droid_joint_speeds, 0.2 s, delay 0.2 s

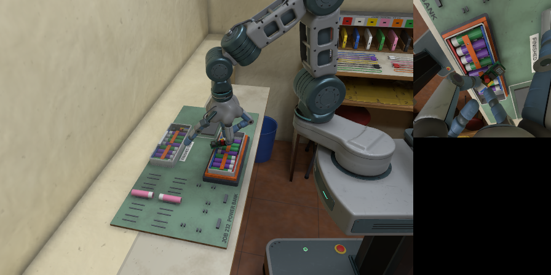R joints 47 -57 2 130 10 54 80, 429 -118 99, -9 -12 -99, 20 -97 10, 13, tips 0 -16 158, 126 0 136, 0 17 158, -20 0 125. Torso joints 562. Base. Camera 458 687 686, 4 -81 -59, -100 -2 -3

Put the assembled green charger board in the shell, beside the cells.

[0.21, 0.34, 0.11, -0.01, -0.08, 0.00, 0.23, 1.00, 0.000, 0.000, 0.000, 0.000, 0.000, 0.000, 0.000, 0.000, 0.000, 0.000, 0.000, 0.000, 0.000, 0.000, 0.000, 0.00]
